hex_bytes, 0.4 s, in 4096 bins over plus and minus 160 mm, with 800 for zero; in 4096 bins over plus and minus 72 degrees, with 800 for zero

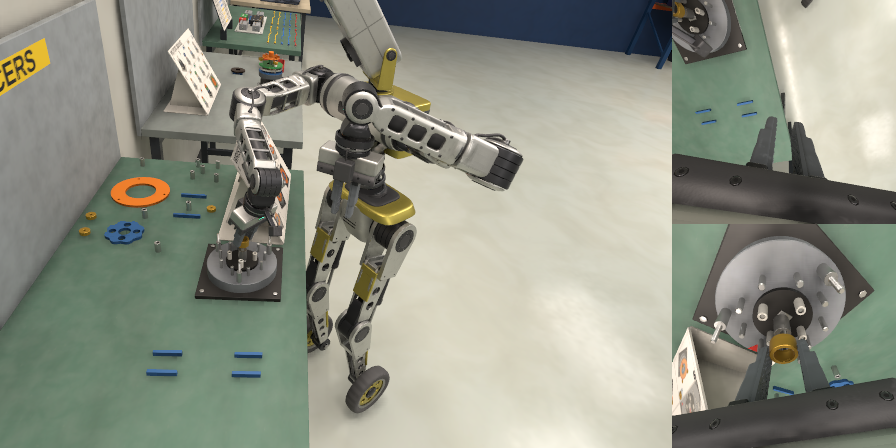R -150 710 930, -28 94 21, -59 1 -80, 31. L 70 472 742, -2 100 -5, 93 0 -36, 18. Base. Camera 824, 7 56 82, 99 -12 0

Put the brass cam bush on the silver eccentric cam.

8137FF82B800800800FF1800800800800800800D65800800800
